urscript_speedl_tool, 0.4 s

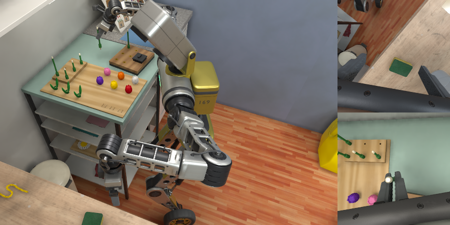R -338 877 1343, -51 86 6, 11 0 99, 7. L -129 847 447, 0 100 0, 11 0 -99, 110. Base. Camera 1056, 4 74 67, 100 -5 0

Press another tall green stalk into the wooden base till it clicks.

speedl(in_tool([-0.201, 0.118, -0.024, -0.01, -0.01, 0.02]), a=5) # right
rq_move(255) # right
speedl(in_tool([0.000, 0.000, 0.000, 0.00, 0.00, 0.00]), a=5) # left
rq_move(0) # left
set_base([0.000, 0.000, 0.000])
